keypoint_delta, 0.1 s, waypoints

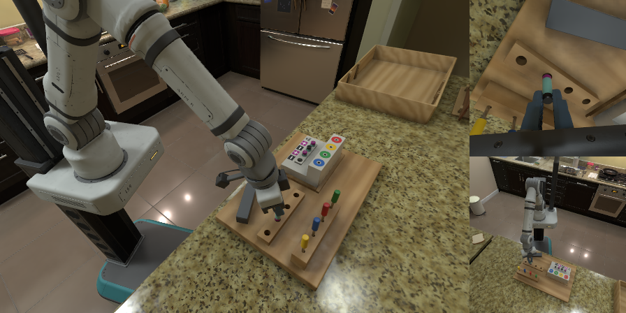R 72 506 347, 30 95 2, -8 0 100, 12. Camera 601, -5 69 73, 100 7 0

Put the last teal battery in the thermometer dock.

R505468508498499511500499488
